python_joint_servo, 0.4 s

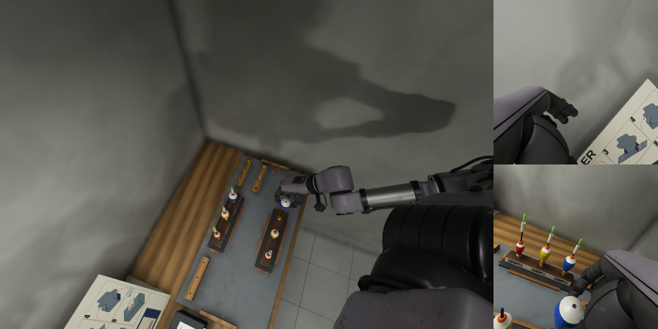R joints -57 55 125 13 -23 46, 251 -362 229, -3 20 -98, 99 10 -1, 19, tips 15 23 124, 22 68 126, 5 45 66, -12 41 59, -27 39 54. L joints 3 26 131 21 -94 17, 450 340 395, 0 0 -100, -100 0 0, 96, tips 15 12 123, 26 -105 124, 5 -106 125, -16 -106 122, -40 -102 103. Torso joints 751. Base. Head -54 60. Camera 199 -54 987, 29 -40 -87, -81 -58 0
right.servo_j([-0.990, 0.966, 2.175, 0.228, -0.397, 0.800])
right.gripper.move(0.019)
right.move_thumb(0.015, 0.023, 0.124)
right.move_index(0.022, 0.068, 0.126)
right.move_middle(0.005, 0.045, 0.066)
right.move_ring(-0.012, 0.041, 0.059)
right.move_little(-0.027, 0.039, 0.054)
left.servo_j([0.052, 0.452, 2.284, 0.371, -1.635, 0.291])
left.gripper.move(0.096)
left.move_thumb(0.015, 0.012, 0.123)
left.move_index(0.026, -0.105, 0.124)
left.move_middle(0.005, -0.106, 0.125)
left.move_ring(-0.016, -0.106, 0.122)
left.move_little(-0.040, -0.102, 0.103)
torso.move(0.751)
base.move(0.000, 0.000, 0.000)
head.move(-0.948, 1.052)

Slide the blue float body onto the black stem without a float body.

right.servo_j([-0.945, 0.870, 2.176, 0.333, -0.450, 0.620])
right.gripper.move(0.004)
right.move_thumb(0.016, 0.029, 0.123)
right.move_index(0.022, 0.062, 0.125)
right.move_ring(-0.011, 0.041, 0.059)
